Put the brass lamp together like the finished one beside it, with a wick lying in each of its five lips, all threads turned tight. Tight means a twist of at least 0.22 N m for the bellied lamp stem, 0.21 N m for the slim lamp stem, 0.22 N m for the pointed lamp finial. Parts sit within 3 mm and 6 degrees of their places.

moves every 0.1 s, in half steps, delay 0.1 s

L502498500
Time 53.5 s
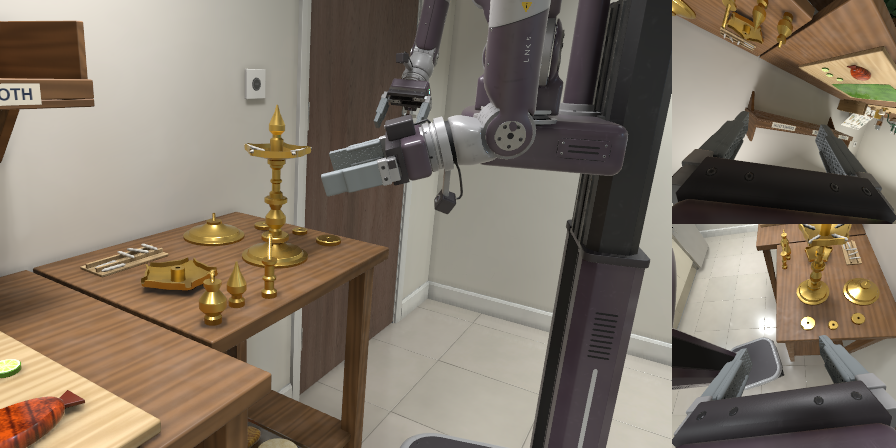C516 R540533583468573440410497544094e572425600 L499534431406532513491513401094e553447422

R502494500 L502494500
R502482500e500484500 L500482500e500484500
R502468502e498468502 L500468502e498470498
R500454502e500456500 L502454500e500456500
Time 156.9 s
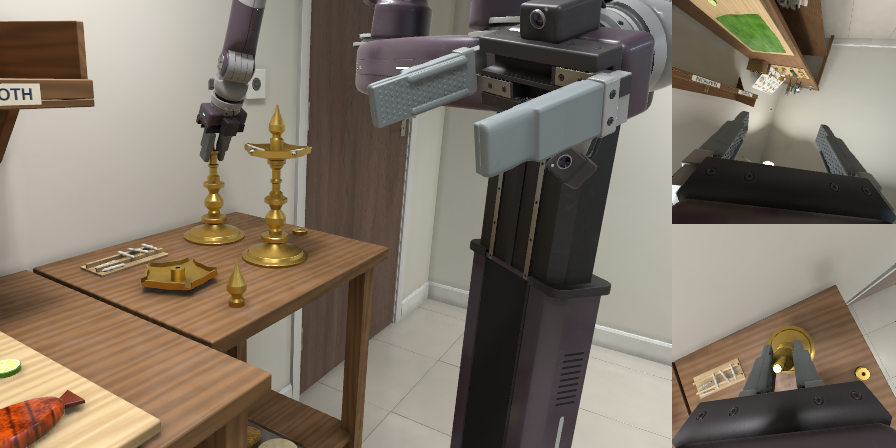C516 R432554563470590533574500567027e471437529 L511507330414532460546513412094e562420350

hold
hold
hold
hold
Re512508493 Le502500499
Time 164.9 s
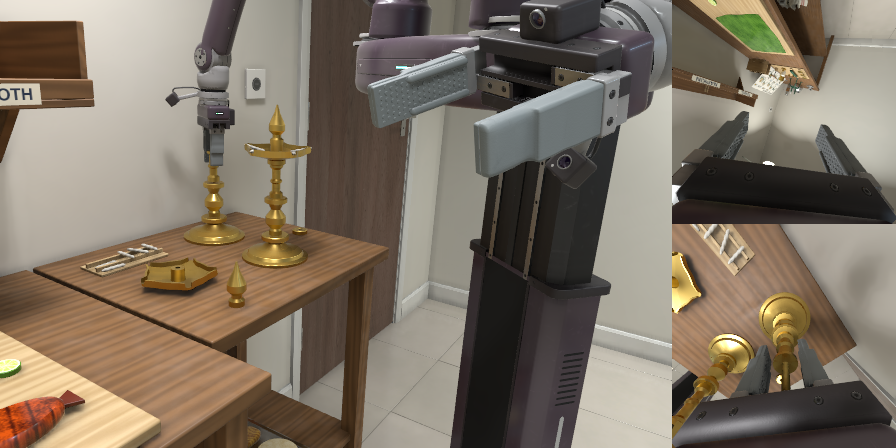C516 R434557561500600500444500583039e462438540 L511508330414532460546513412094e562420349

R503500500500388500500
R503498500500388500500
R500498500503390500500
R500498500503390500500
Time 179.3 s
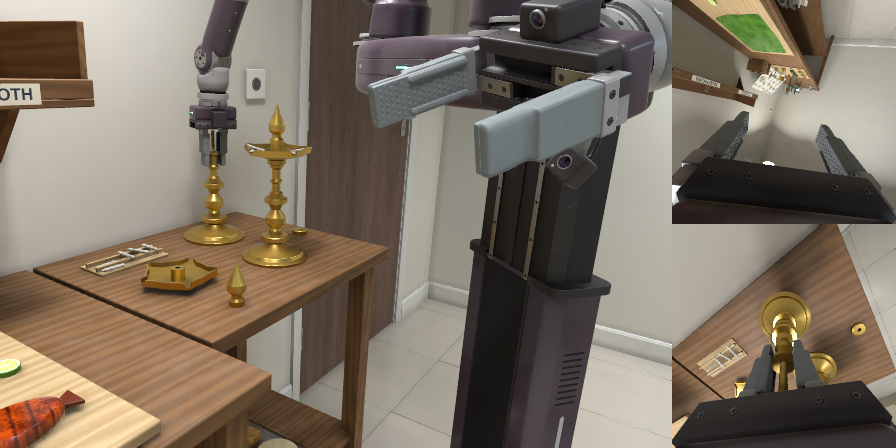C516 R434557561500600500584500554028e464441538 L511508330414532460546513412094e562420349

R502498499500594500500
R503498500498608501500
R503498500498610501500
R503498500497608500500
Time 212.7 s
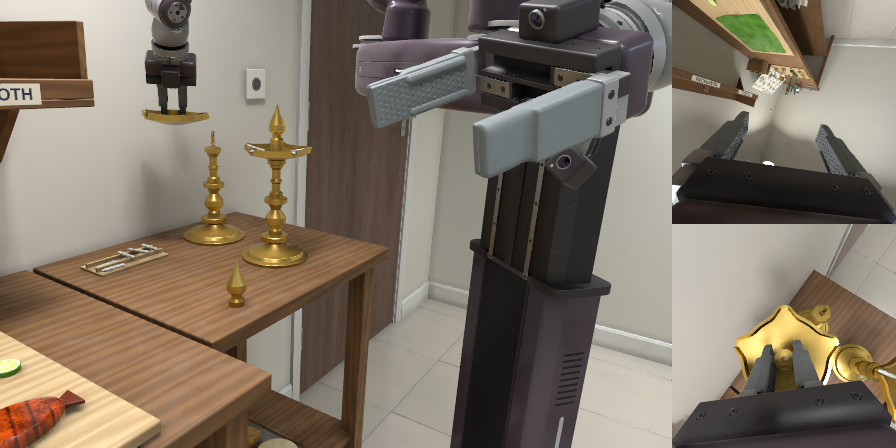C516 R417528544490589545598500522027e461419508 L511508330414532460546513412094e563420349

R542496556
R551496567
R551498567
R548502559
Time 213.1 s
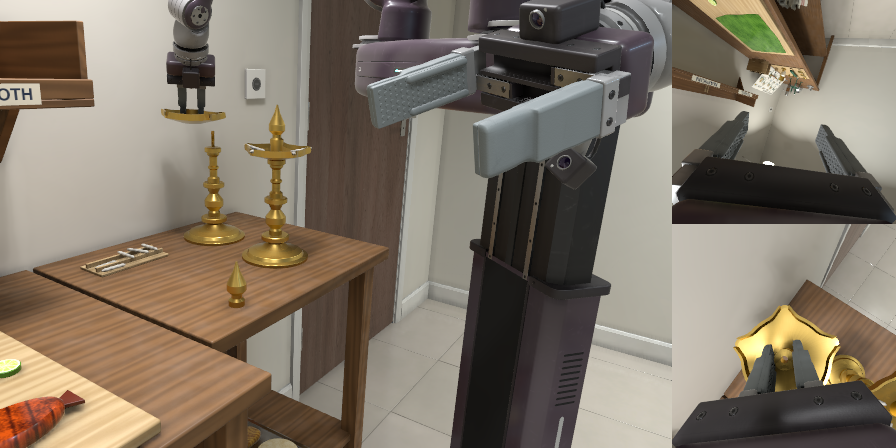C516 R426529556490589544598500522027e465417515 L511508330414532460546513412094e563420349

R537506545
R526510531
R515510519500498500500
R509510508
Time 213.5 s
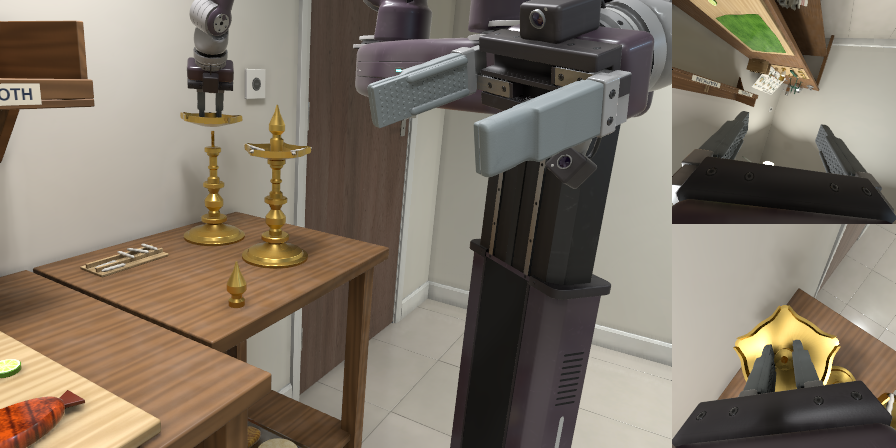C516 R432531564490589544598500522027e469418522 L511507330414532460546513412094e563420349

R506512501
R503510500
R502506499
hold
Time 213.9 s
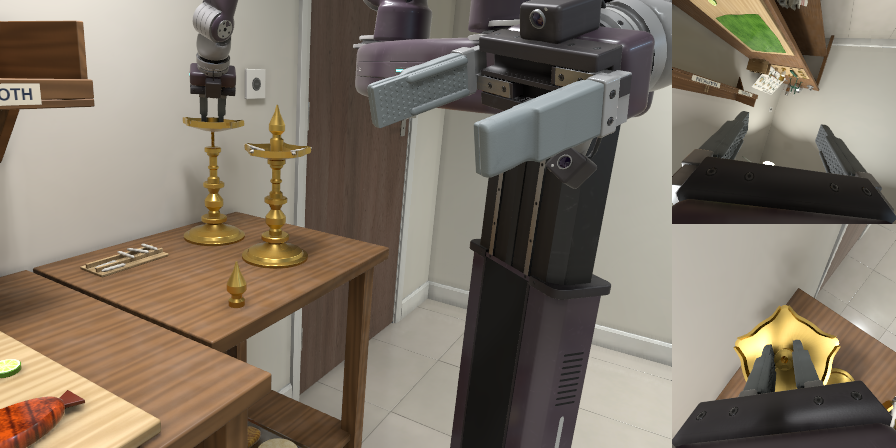C516 R433533565489589544597500523027e468420523 L511507330414532460546513412094e563420349

R502504499500500500500
hold
hold
R502494499
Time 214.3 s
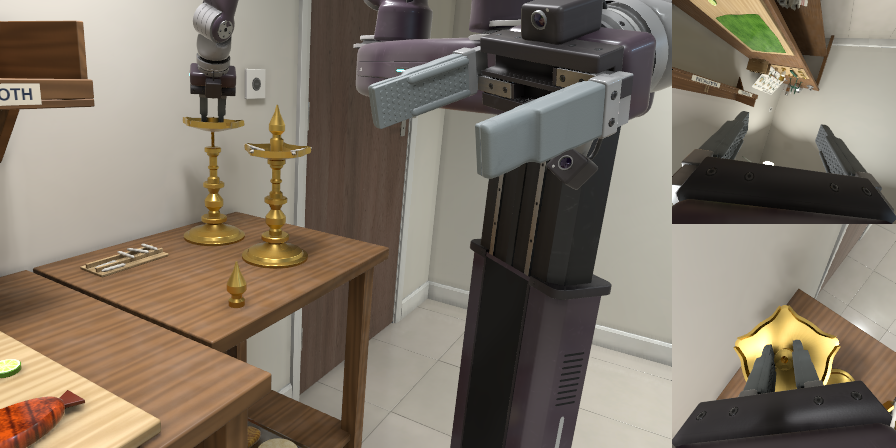C516 R433533565489589545597501523027e468421523 L511508330414532460546513412094e563420348

R502484499
R500476500
R502476499
R497484490
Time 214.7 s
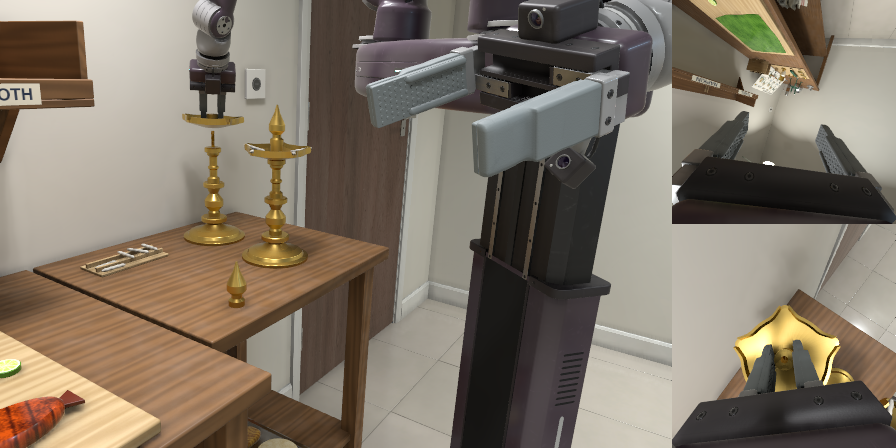C516 R433531565489589544597500523027e469419523 L511507330414532460546513412094e562420349

R490492480
R478496464
R468496454
R460494445
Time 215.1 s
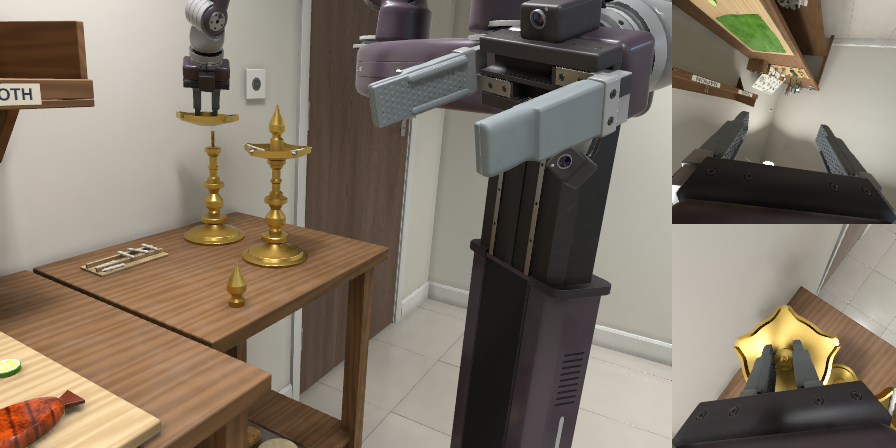C516 R429530560489589544597500523027e468418520 L511507330414532460546513412094e563420349

R459496440
R462496441
R466496446
R474494459
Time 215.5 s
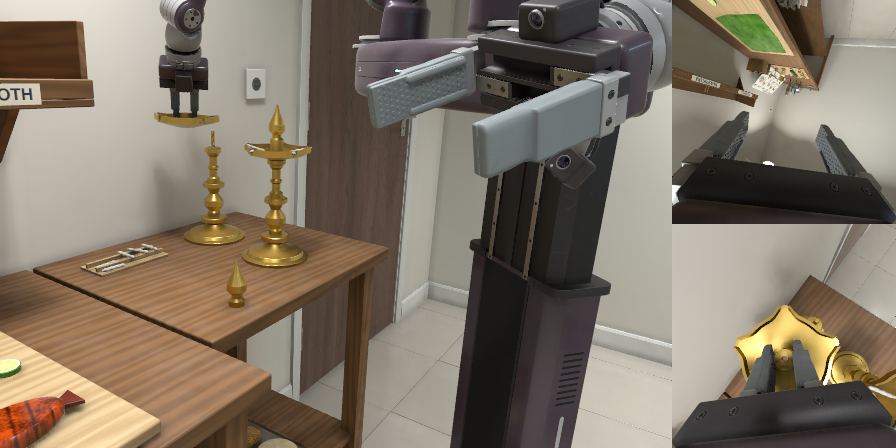C516 R421530548490589545597500522027e463419513 L511508330414532460546513412094e562420349

R483496475
R493496488
hold
hold
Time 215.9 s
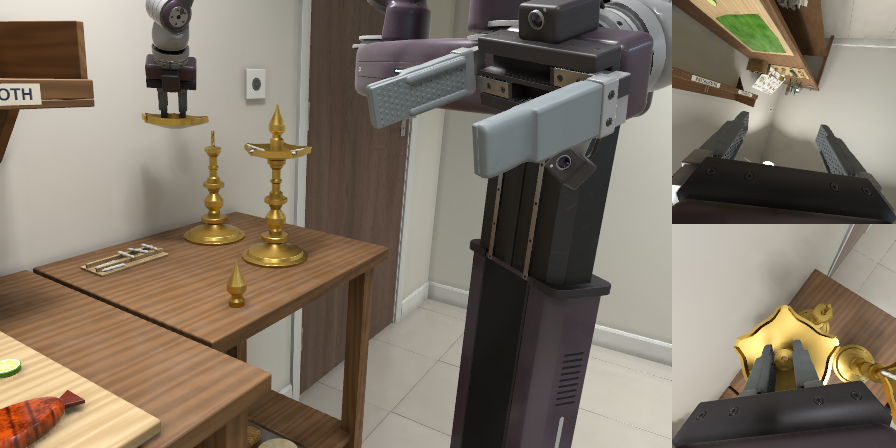C516 R417530544490589545597500523027e461420509 L511508330414532460546513412094e563420349

R503494500
hold
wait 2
R515496516
R528496537
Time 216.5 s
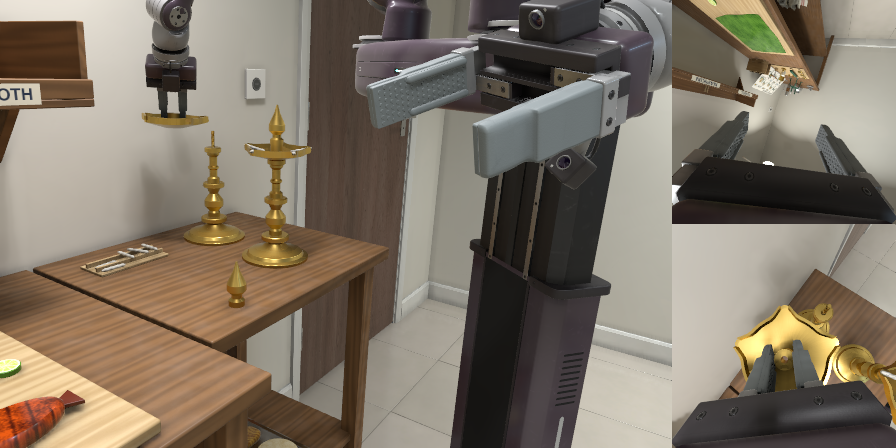C516 R417530544489589545597500523027e461420508 L511508330414532460546513412094e563420349

R544496557
R552494568
R554496567
R548496559502502499500
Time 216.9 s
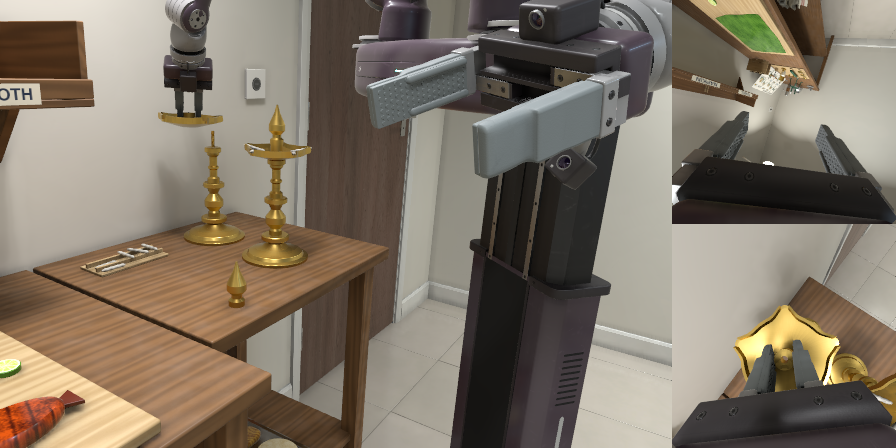C516 R424530554489589544597501523027e465418515 L511508330414532460546513412094e563420349

R537500545
R524502532
R516506518
R509508508
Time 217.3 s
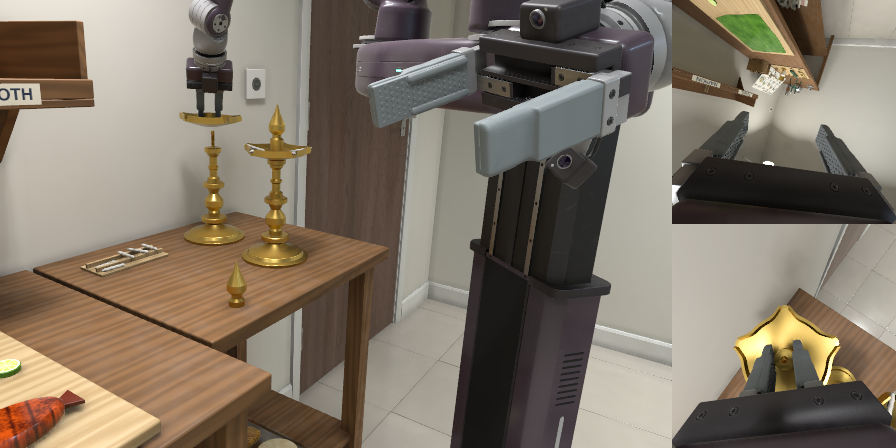C516 R432531564490589544597500522027e469418522 L511507330414532460546513412094e563420349

R504510502
R503512500
hold
hold
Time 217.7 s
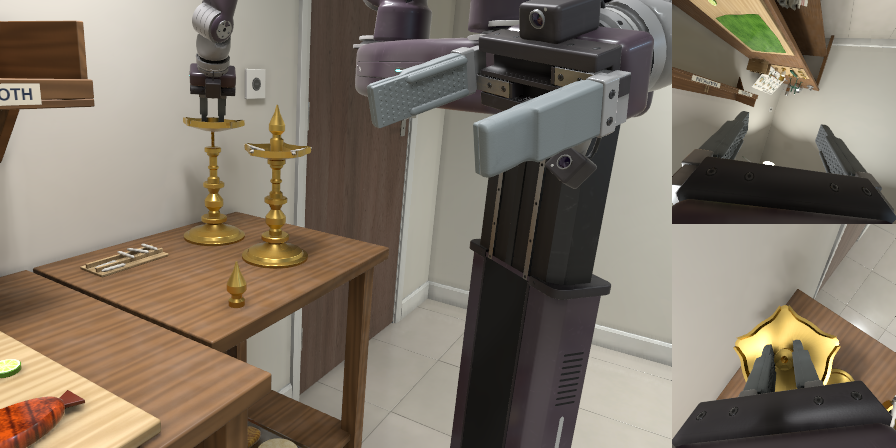C516 R433533565490589545598500522027e468421523 L511507330414532460546513412094e563420349

hold
hold
hold
hold
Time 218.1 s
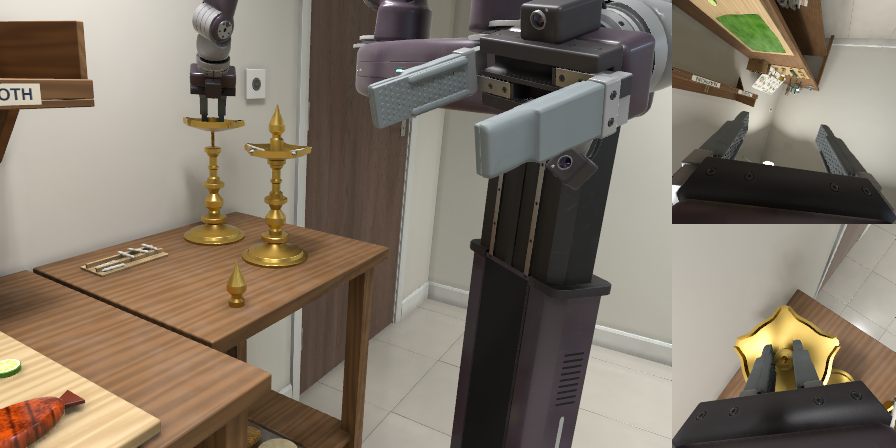C516 R433533565490589545598500522027e468421523 L511508330414532460546513412094e562420349

R502492499
R502484499
R500476500
R503478498
R497484490
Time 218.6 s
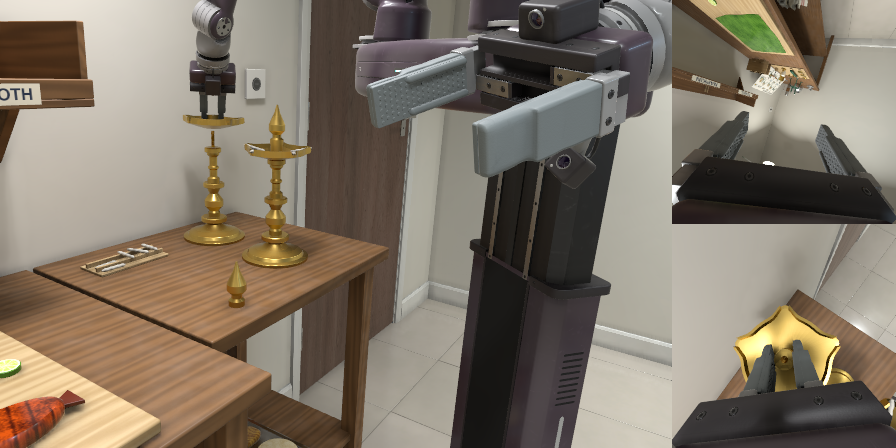C516 R433532565490589545598500522027e469419523 L511507330414532460546513412094e562420349

R489490479
R476494465
R468496454
R460496445
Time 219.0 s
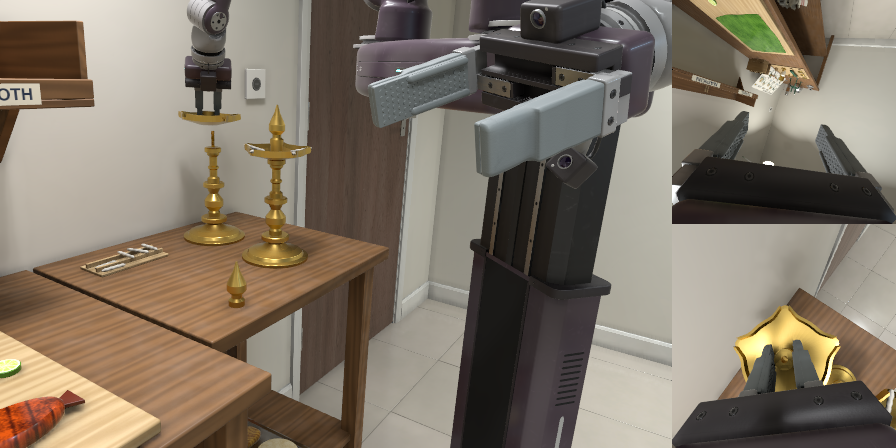C516 R430530561490589545598500522027e468418520 L511507330414532460546513412094e563420349

R461496439
R461496439
R464496447
R472496461
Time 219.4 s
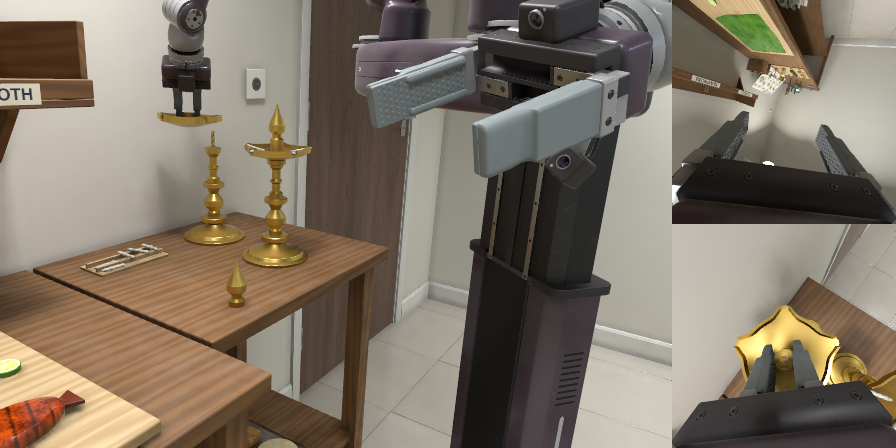C516 R422530550490589545598499522027e463419512 L511508330414532460546513412094e562420349

R483496475498500501500
R493494488
hold
hold
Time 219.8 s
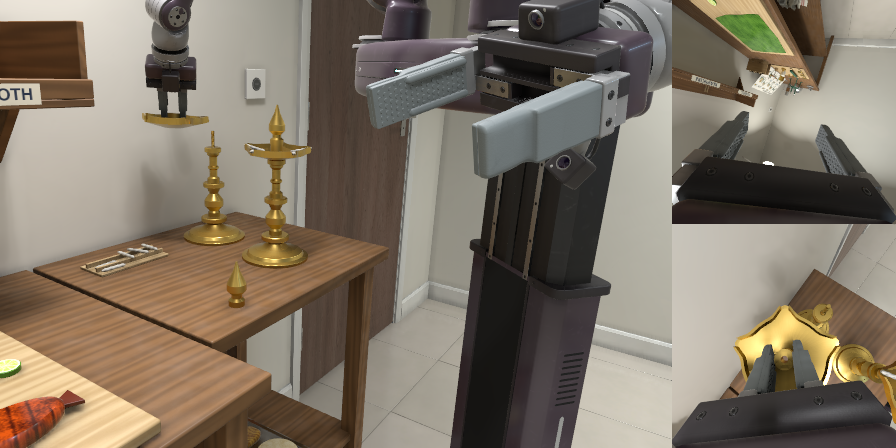C516 R417530544490589545598500522027e461420509 L511508330414532460546513412094e563420349

hold
hold
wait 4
R504496499
hold
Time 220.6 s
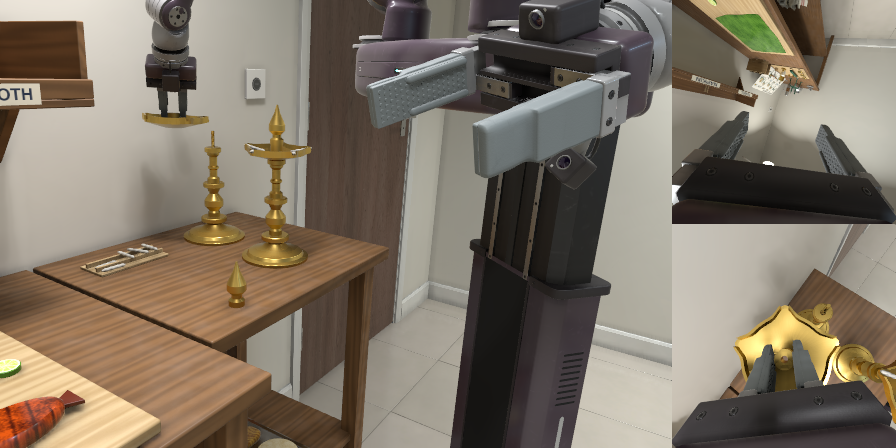C516 R417530544490589545598500522027e461420509 L511508330414532460546513412094e563420349

hold
hold
R515494516
R530496535503498500500e509490521
R541496554504498502500e513488533 Le500500503
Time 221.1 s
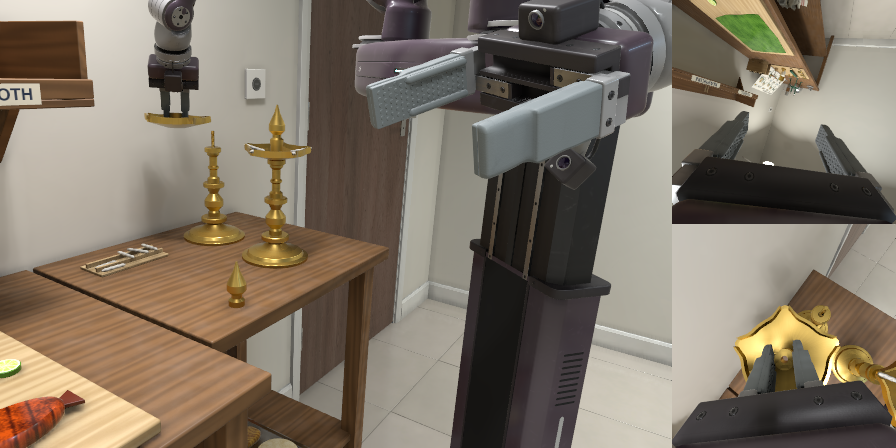C516 R419530546490589545598500522027e461420509 L511508330414532460546513412094e563420349

R551496564504500502500e520488540
R553496566503500500500
R548494559504500499500
R537496545
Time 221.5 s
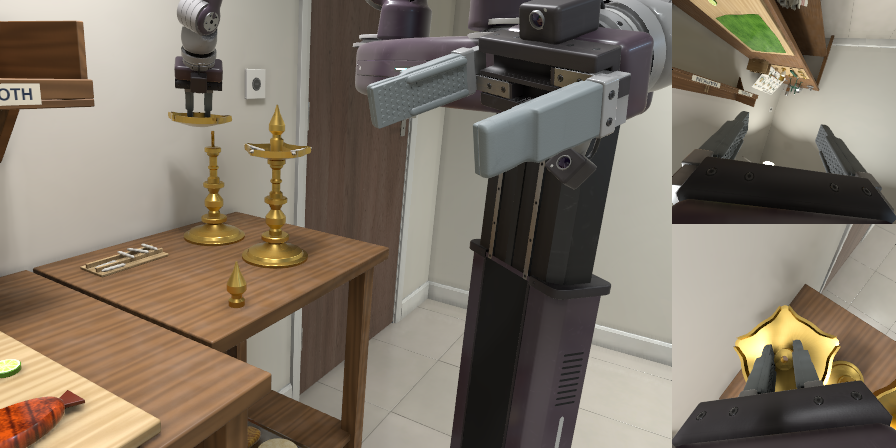C516 R428530558488588546597501523027e465418517 L511507330414532460546513412094e562420349

R526500531503500500500
R515504516
R509506508
R505506504
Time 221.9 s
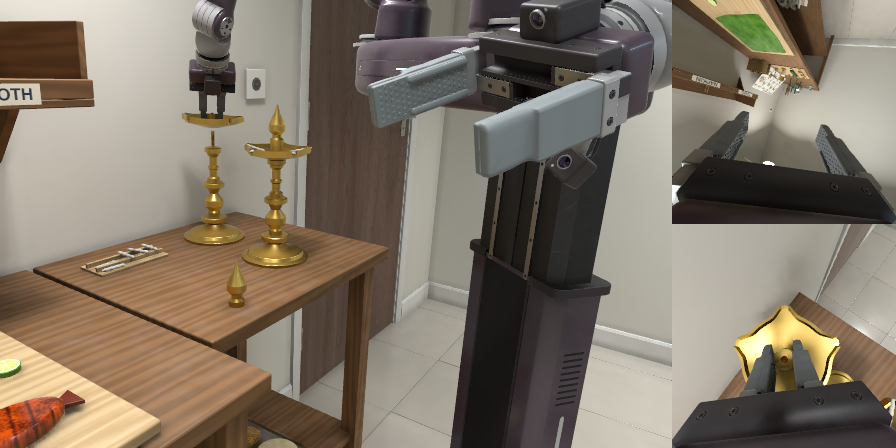C516 R433531564488587548597500523027e468418522 L511508330414532460546513412094e562420349

R503502500
hold
hold
hold
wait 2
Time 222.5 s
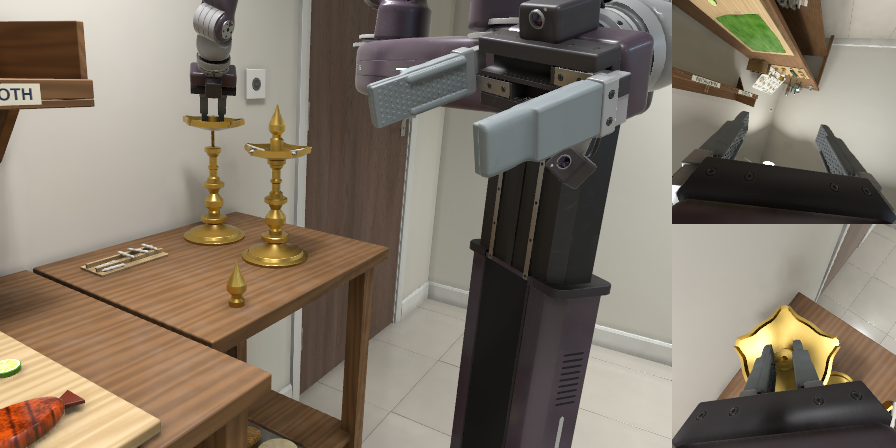C516 R433533565488587548597500523027e468420522 L511508330414532460546513412094e562420349

hold
hold
R502496499
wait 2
R503498498
R503500498
R502504499
R502508499
hold
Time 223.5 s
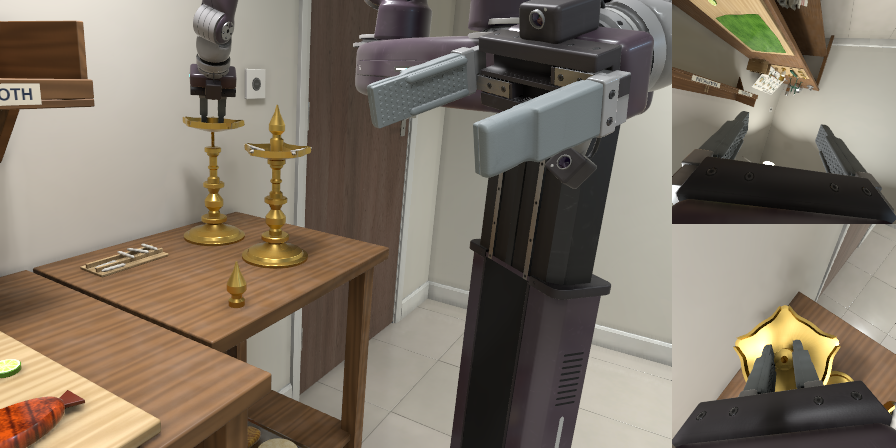C516 R433534564488587548597500523027e467420522 L511508330414532460546513412094e562420349

hold
hold
hold
hold
R502504499
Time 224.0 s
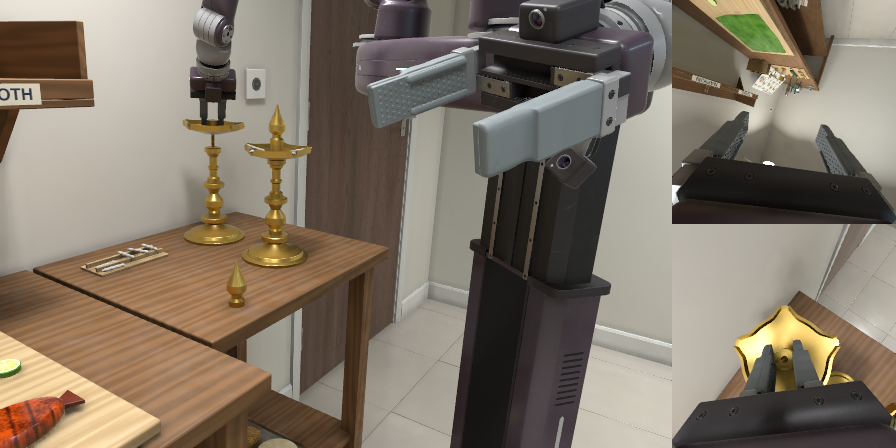C516 R433535564488587548597500523027e467421522 L511508330414532460546513412094e562420349

R502512499
R502518499
R502518499
R502518499
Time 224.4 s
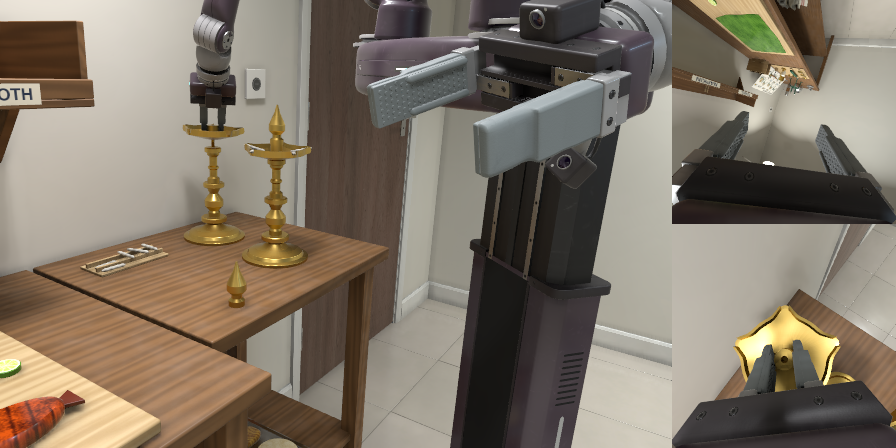C516 R433538564488587548597500523027e466424523 L511508330414532460546513412094e562420349

R502516499
R502512499
R503506500
hold
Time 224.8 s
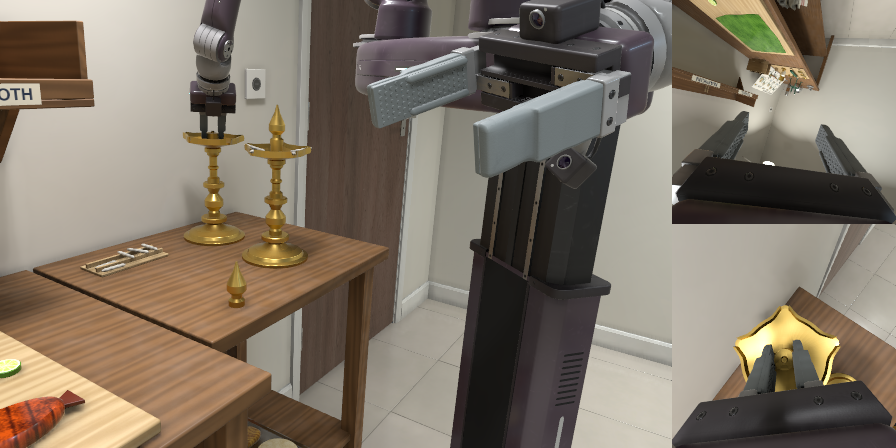C516 R433542564488587548597500523027e465428523 L511508330414532460546513412094e562420349

R502500499500500500514
hold
hold
hold
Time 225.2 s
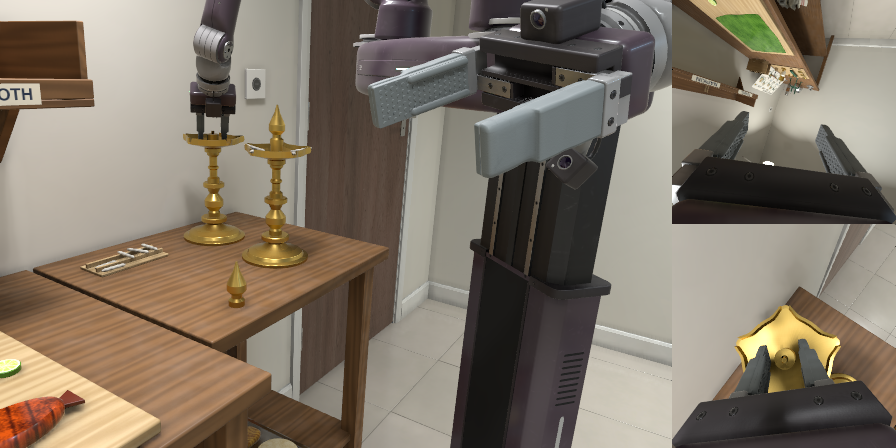C516 R433542564488587548597500523041e465428523 L511508330414532460546513412094e562420349

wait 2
R502470499500498500500
R503444490500494500500
R502434460496486498500
R501444429495480496500
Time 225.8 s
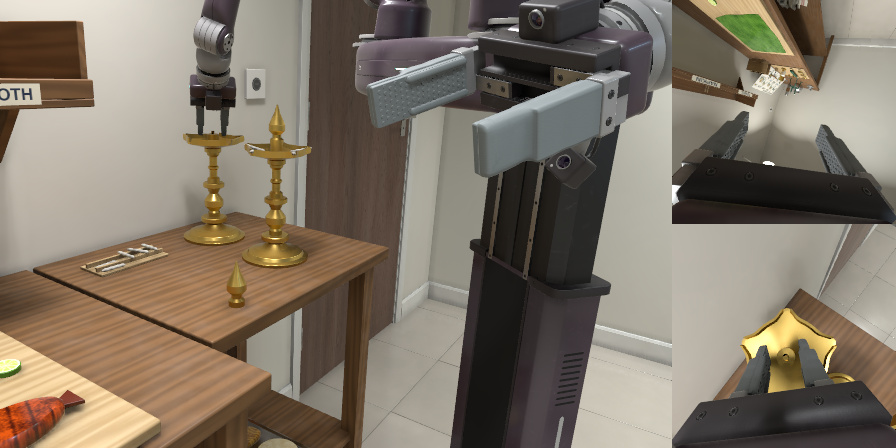C516 R433537564487587547597500525041e467423522 L511507330414532460546513412094e562420349

R498472406496476495500
R498504396496474495522
R499526393495474496500
R499534393495474496500
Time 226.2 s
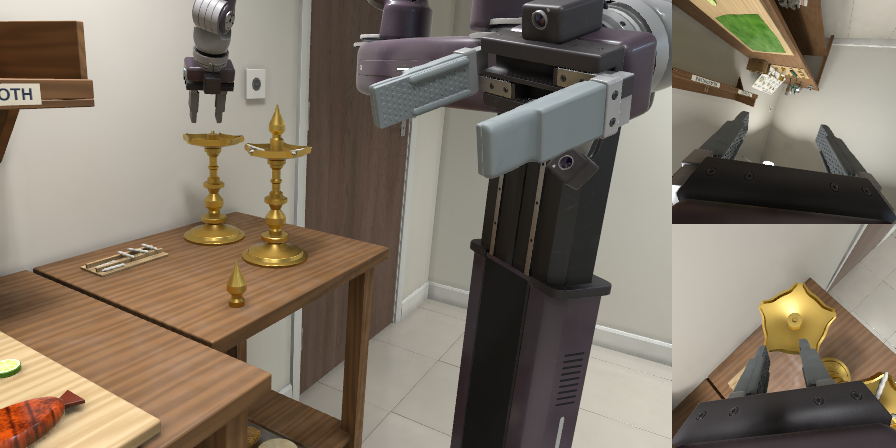C516 R432531546483589543592499540058e469416512 L511508330414532460546513412094e562420349

R504540394495474496500
R510542394496472498500
R518542395494472499500
R524540396494474499500
